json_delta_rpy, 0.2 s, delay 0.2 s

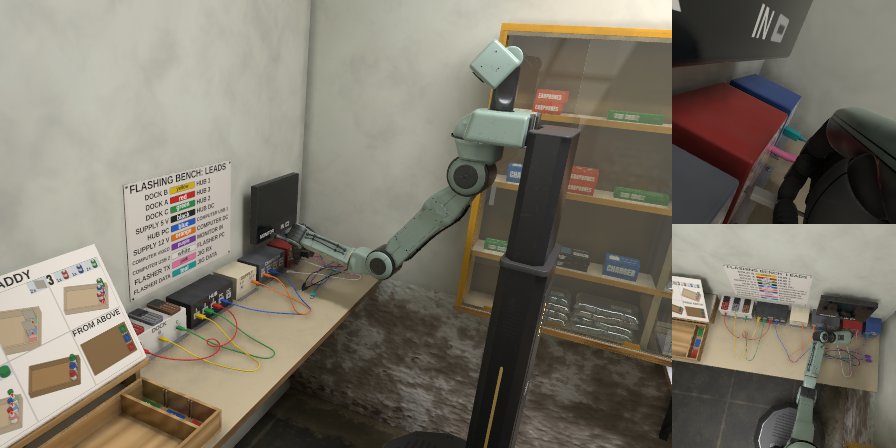R 759 -163 35, 29 -22 -93, 14 -95 27, 0, tips 22 47 129, 25 65 132, 9 53 81, -13 49 73. Base. Camera -286 1391 817, 47 -83 -31, -85 -51 7

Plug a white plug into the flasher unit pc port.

{"arm": {"position": {"x": -1.2, "y": -0.1, "z": -0.4}, "thumb": {"thumb_x": 0.4, "thumb_y": 1.5, "thumb_z": 0.1}, "index": {"index_x": 0.1, "index_y": -0.9, "index_z": -1.0}, "middle": {"middle_x": 0.0, "middle_y": 1.0, "middle_z": -2.8}, "ring": {"ring_x": 0.0, "ring_y": 0.5, "ring_z": -2.1}}}
